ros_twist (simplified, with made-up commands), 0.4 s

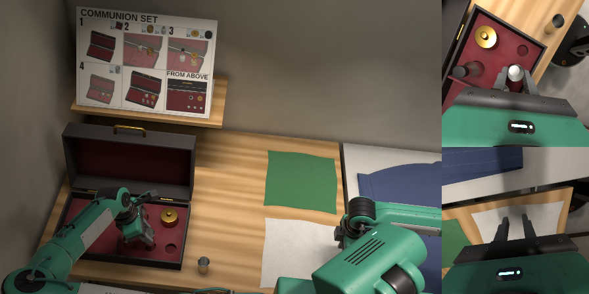R 459 -89 58, 0 1 -100, -100 0 0, 30. L 416 501 105, 12 -36 -92, -95 -31 0, 35. Base. Camera -321 285 1355, 66 2 -75, 9 -99 6

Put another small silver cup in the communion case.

right_twist: {linear: {x: 0.000, y: 0.000, z: 0.000}, angular: {x: 0.00, y: 0.00, z: 0.00}}
right_gripper: {position: 0.030}
left_twist: {linear: {x: 0.005, y: 0.004, z: -0.085}, angular: {x: 0.00, y: 0.00, z: 0.00}}
left_gripper: {position: 0.025}
cmd_vel: {linear: {x: 0.000, y: 0.000}, angular: {z: 0.000}}
